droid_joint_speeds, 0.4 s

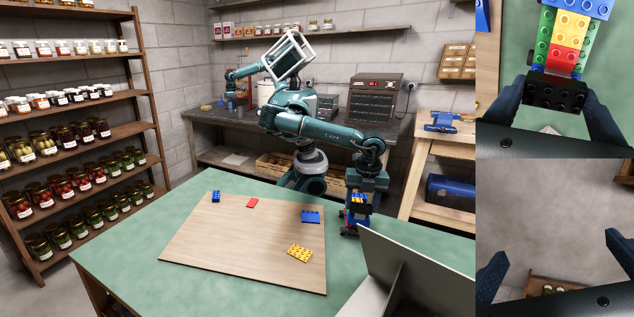R joints -21 131 27 110 -54 78 -146, 396 -309 218, 0 0 -100, 0 100 0, 110. L joints 133 63 59 96 73 80 97, -144 620 122, 1 1 -100, -98 18 -1, 63. Torso joints 361. Base. Camera 136 1304 597, 13 -90 -41, -99 -13 -5

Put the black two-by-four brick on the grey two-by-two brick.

[0.00, 0.01, 0.00, 0.00, 0.00, 0.00, 0.01, 0.00, 0.01, 0.03, 0.06, -0.01, 0.02, -0.06, 0.00, 0.52, 0.000, 0.000, 0.000, 0.000]
